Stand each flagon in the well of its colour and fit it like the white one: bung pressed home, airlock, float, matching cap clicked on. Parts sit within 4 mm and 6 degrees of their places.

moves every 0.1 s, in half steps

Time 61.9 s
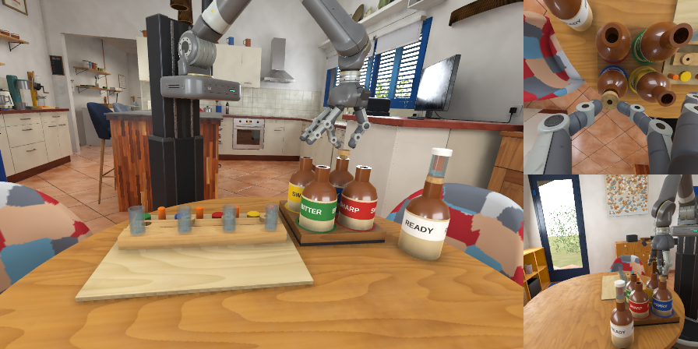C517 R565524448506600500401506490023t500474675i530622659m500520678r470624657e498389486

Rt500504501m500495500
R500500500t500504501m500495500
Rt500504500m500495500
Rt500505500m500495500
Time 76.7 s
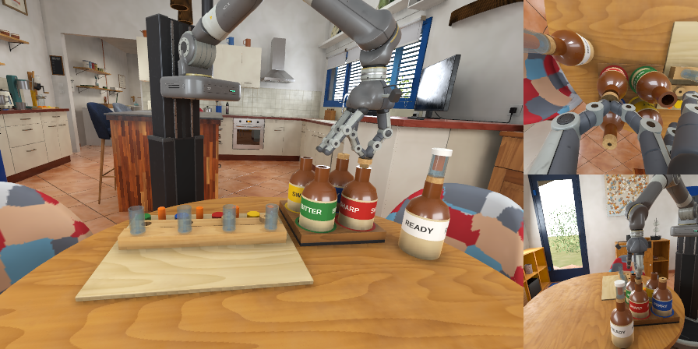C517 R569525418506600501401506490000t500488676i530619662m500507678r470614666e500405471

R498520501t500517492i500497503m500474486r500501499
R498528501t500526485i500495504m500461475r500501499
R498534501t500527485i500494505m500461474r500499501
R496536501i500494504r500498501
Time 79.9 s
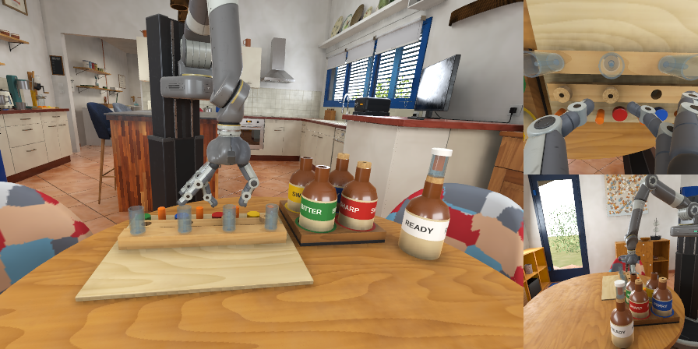C517 R478563415500600500400500490056t500459676i530620661m500539678r470624657e463402449

Ri500507493
R500498500i500503497
hold
hold
hold
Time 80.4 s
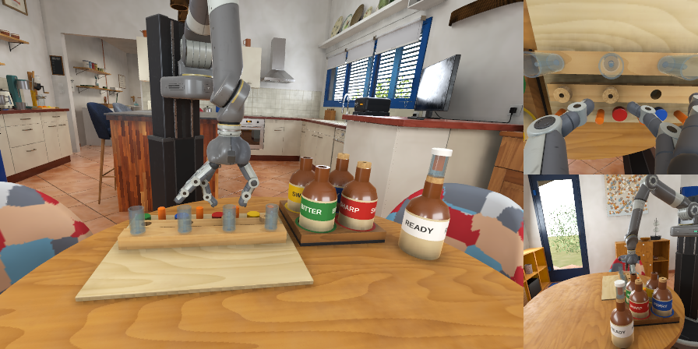C517 R478563415500600500400500490056t500459676i530625656m500539678r470624657e463402449

R500524500t500505500m500496500
R500544500
R500546500m500496500
R500536500t500505500m500496500
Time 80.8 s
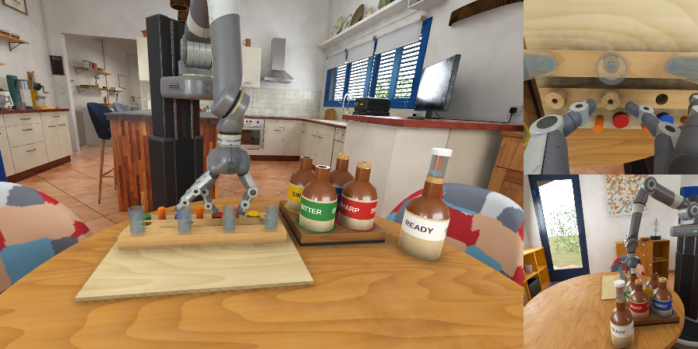C517 R478570415500600501400500490049t500463676i530625656m500535678r470624657e465408446

R500522500t500505500m500496500
R500512500m500496500
Rt500504500m500496500
Rt500504500m500496500
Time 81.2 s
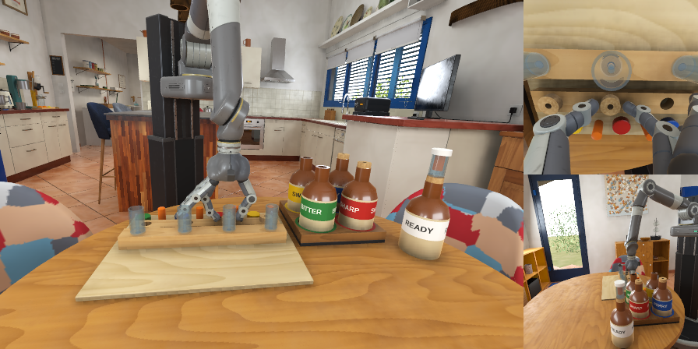C517 R478574415500600500400500490041t500467676i530625656m500531678r470624657e465411445

Rt500504500m500496500
Rt500504500m500496500
Rt500504500m500496500
Rt500503499i500499501m500495499r500499500
Rt500511496i500494506m500483494r500496504
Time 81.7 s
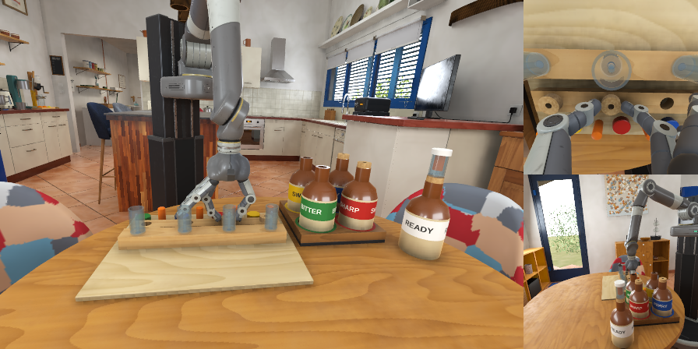C517 R478574415500600500400500490032t500472676i530625657m500527678r470623658e466411445

R500498500t500518493i500493506m500472488r500493506
R500480500t500519493i500493506m500470488r500492506
R502456501t500520493i500492506m500470488r500492506
R509432505i500492506r500492506e490444526
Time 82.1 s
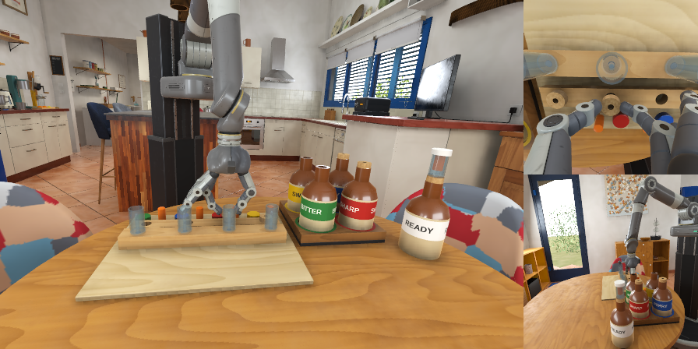C517 R478567415500600500400500490029t500473675i530615665m500525677r470614665e465407447

R520416510i500492506r500492505
R540406519i500492505r500492505
R561404531i500492505r500492505
R578414539r500492505
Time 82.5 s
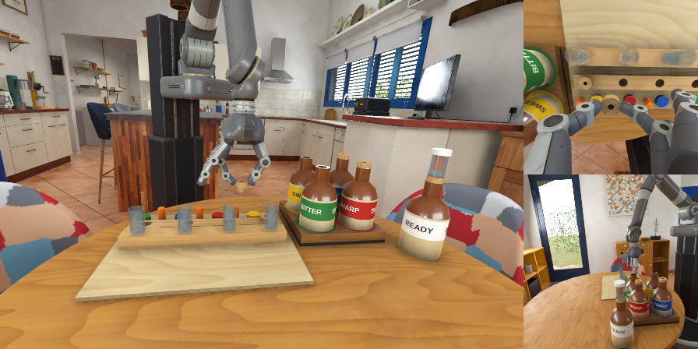C517 R489546421500600499400500490029t500473675i530605671m500525677r470605671e467391458

R587424544i500494503r500492505
R595434546e534462561
R600440550i500496502e533470556
R602446550i500495502r500499500e535476555
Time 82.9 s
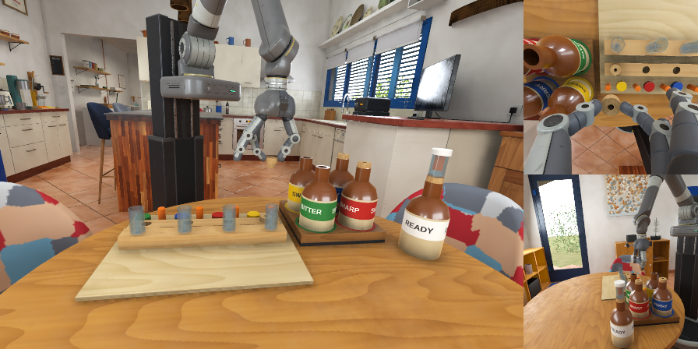C517 R510532431500600500400500491029t500473675i530600674m500525677r470598675e475381473

R602448548e534482552
R600450550e531486547
R591452545i500497501r500498501
R571462534
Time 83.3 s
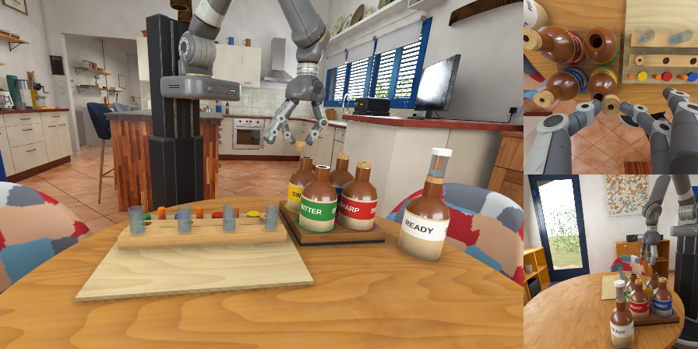C517 R531521442500600500400500491029t500473675i530595676m500525677r470597676e482377484

R547476523
R524488511
hold
hold
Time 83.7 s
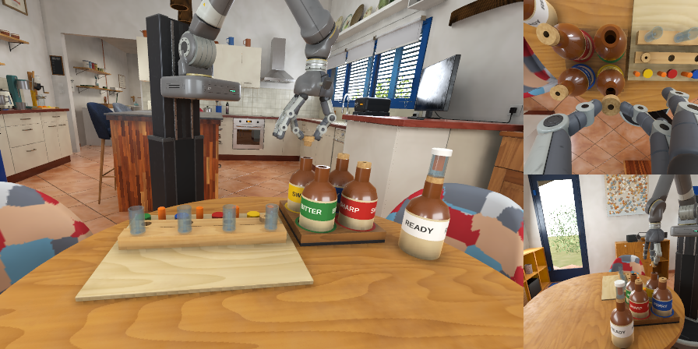C517 R536518444500600500400500490029t500473675i530594676m500525677r470596676e484377487

hold
hold
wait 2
R500520500501500498500
R501536498
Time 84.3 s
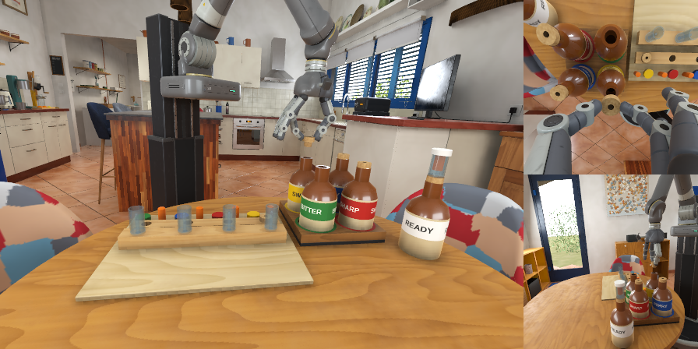C517 R536520444500600500400501490029t500473675i530594676m500525677r470596676e484378486

R501538498501500498500
R500532500
R499526502
R500522500
